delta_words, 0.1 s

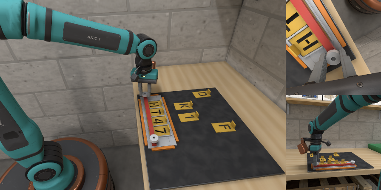R -5 459 620, 0 100 0, -98 0 22, 27. Camera 507, -2 60 80, 100 3 0

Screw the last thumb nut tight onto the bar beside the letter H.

R down 1 away 1 tipaway 1 cw 36 close 27
